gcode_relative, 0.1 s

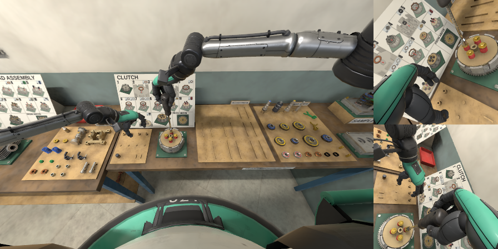R 449 56 276, -1 -1 -100, 56 83 -1, 25, tips 15 27 124, 22 68 125, 4 67 125, -12 62 122, -28 64 109. L 446 216 113, -2 0 -100, -80 60 1, 60, tips 15 -9 124, 23 -84 126, 6 -84 125, -10 -41 66, -21 -39 59. Base. Head -3 51. Camera 79 -4 595, 62 -3 -78, -5 -100 0

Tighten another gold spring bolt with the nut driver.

T1 G91 G1 X0.5 Y0.3 Z-0.1 A-0.1 B-0.2 C-9.9 S10.4
T1 M100 (thumb) 0.0 -1.7 1.0
T1 M100 (index) 0.4 1.8 1.1
T1 M100 (middle) 0.2 1.2 1.0
T2 G91 G1 X0.0 Y0.0 Z0.0 A0.0 B0.0 C0.0 S60.1
